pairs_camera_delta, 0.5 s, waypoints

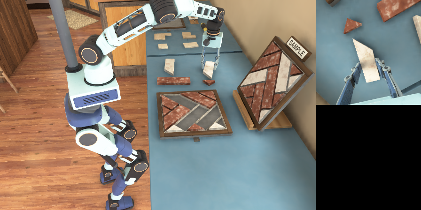R 281 -218 1383, 3 77 64, -96 -16 23, 51. Base. Camera 1609, -3 -77 -63

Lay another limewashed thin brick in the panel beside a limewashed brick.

position x=-10 y=-15 z=-53 rotation rx=-0.2 ry=-5.7 rz=-4.6 grip=-11 | base forward=+0 left=+0 turn_left=+0.0
